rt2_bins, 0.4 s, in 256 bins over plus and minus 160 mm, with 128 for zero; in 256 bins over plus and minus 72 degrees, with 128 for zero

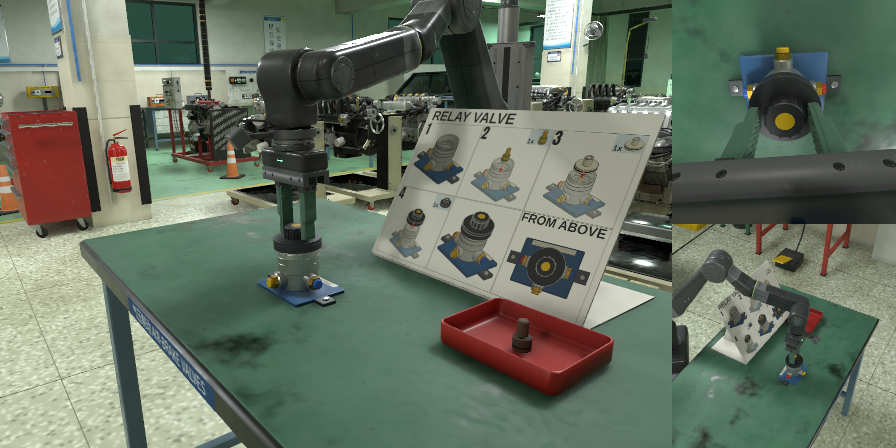R 631 -305 902, 0 0 -100, -57 -82 0, 47. Camera 1350 -21 1111, -92 -28 -26, -29 96 -3

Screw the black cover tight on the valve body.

0 128 128 128 127 128 129 252
